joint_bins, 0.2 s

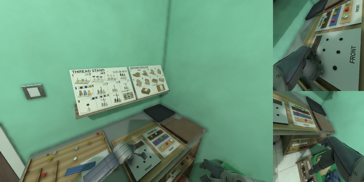R joints 93 15 -55 135 22 -102 -3, 345 -364 107, 5 -4 -100, 95 -31 6, 96, tips 15 -12 123, 21 106 124, 4 106 125, -13 107 122, -28 104 102. L joints 12 47 -66 84 20 -74 40, 541 -23 16, 0 0 -100, -96 29 0, 5, tips 17 -32 106, 18 -59 108, 6 -45 62, -10 -42 56, -22 -42 51. Torso joints 532. Base. Camera 126 -11 635, 94 -10 -34, -10 -99 0

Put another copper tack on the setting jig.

128 128 128 128 128 128 128 255 128 128 128 128 128 128 128 128 128 128 128 128 128 128 128 128 128 128 128 128 128 128 20 128 128 128 128 128 128 128 128 128 128 128 128 128 128 128 128 128 128 128
